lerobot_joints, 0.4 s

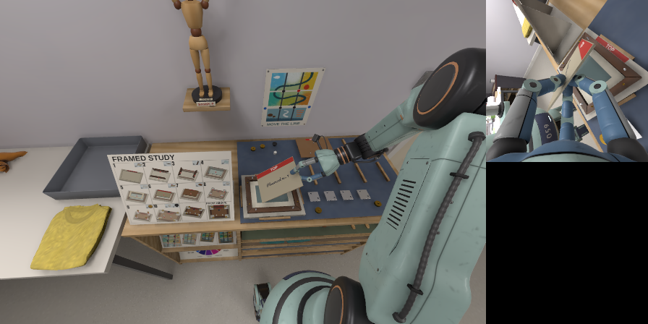R joints 29 36 111 52 74 19, 404 -16 178, 1 84 -55, 9 -55 -83, 0, tips 0 -10 147, 6 4 146, -5 4 147. Torso joints 312. Base. Camera 44 204 737, 60 -4 -80, -7 -100 0
{"j1.pos": 28.6, "j2.pos": 36.0, "j3.pos": 111.0, "j4.pos": 52.1, "j5.pos": 74.4, "j6.pos": 19.3, "grip.pos": 0, "thumb_x.pos": 0.0, "thumb_y.pos": -10.2, "thumb_z.pos": 146.5, "index_x.pos": 6.2, "index_y.pos": 4.5, "index_z.pos": 146.4, "middle_x.pos": -5.4, "middle_y.pos": 4.4, "middle_z.pos": 146.5, "t1.pos": 312.1, "forward.pos": 0.0, "left.pos": 0.0, "turn_left.pos": 0.0}

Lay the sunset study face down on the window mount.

{"j1.pos": 28.4, "j2.pos": 40.6, "j3.pos": 111.0, "j4.pos": 55.1, "j5.pos": 74.7, "j6.pos": 20.1, "grip.pos": 0, "thumb_x.pos": 0.0, "thumb_y.pos": -1.2, "thumb_z.pos": 142.1, "index_x.pos": -4.1, "index_y.pos": -2.0, "index_z.pos": 140.1, "middle_x.pos": 5.7, "middle_y.pos": -3.1, "middle_z.pos": 139.5, "t1.pos": 312.2, "forward.pos": 0.0, "left.pos": -0.2, "turn_left.pos": 0.0}
